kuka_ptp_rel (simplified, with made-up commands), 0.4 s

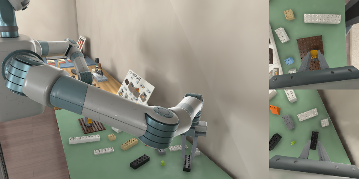R joints 66 47 -76 82 -105 84 -12, 657 -373 53, 0 0 -100, 72 -70 0, 29. L joints 85 43 -118 134 64 -71 -1, 398 195 49, 0 0 -100, -99 13 0, 31. Torso joints 723. Base. Camera 19 -996 675, 47 81 -34, 86 -50 0

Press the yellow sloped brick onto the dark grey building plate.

R: PTP_REL {A1 -0.03, A2 0.01, A3 0.00, A4 0.08, A5 -0.02, A6 -0.01, A7 0.07}
L: PTP_REL {A1 -0.15, A2 0.07, A3 -0.05, A4 0.01, A5 -0.20, A6 0.02, A7 0.01}
L: GRIP(0.0)
